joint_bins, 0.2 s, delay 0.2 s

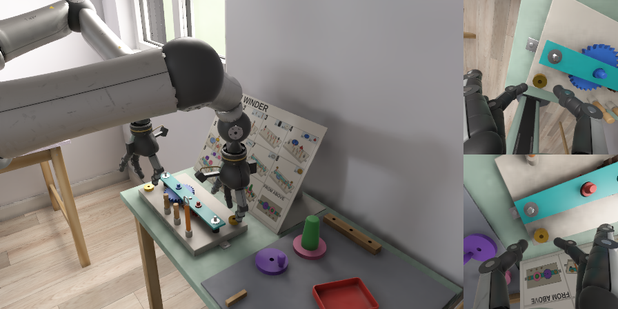R joints 103 19 -123 83 -63 16 73, 595 -131 865, 0 1 -100, 15 99 1, 43, tips 0 -31 145, 23 94 137, 0 30 147, -23 93 137. L joints 106 29 -120 116 -64 3 -75, 455 133 868, 0 0 -100, 36 -93 0, 42, tips 0 30 144, 23 -94 136, 0 -29 146, -23 -94 136. Torso joints 713. Base. Camera 215 -770 1422, 45 76 -47, 86 -51 -1

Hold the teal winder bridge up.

138 143 124 141 127 130 124 90 128 128 128 128 130 126 128 128 128 128 128 128 129 122 131 120 126 134 127 88 128 128 128 128 127 127 128 128 128 128 127 127 129 128 128 128
